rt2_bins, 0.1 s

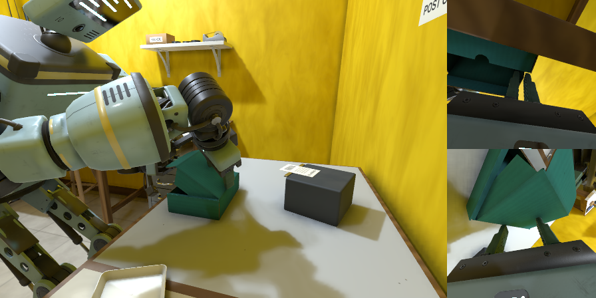R 639 -111 835, -4 62 -78, -70 55 47, 59. L 558 -27 823, 100 -4 4, 5 100 -5, 11. Base. Camera 763 -614 1028, -22 94 -26, 97 22 0

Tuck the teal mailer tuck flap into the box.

0 128 128 128 128 128 128 117 123 129 128 132 127 126 230 128 128 128
